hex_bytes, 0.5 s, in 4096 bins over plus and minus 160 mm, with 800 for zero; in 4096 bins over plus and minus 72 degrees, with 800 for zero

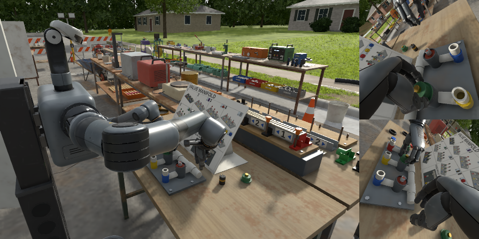R 82 517 762, 0 100 0, -10 0 100, 25, tips 17 26 124, 25 68 124, 6 68 125, -13 40 66. L -64 571 970, 1 100 0, -90 1 44, 32, tips 16 -21 124, 26 -69 125, 6 -70 124, -13 -42 57. Base. Camera 665, 0 39 92, 100 0 0

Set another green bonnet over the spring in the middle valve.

4338C188D80180395B7AE8007717F380D8848008008847F38008008007FF7F47FA80380C7E399C7FB89A81180179C80780079681C800800800800800800
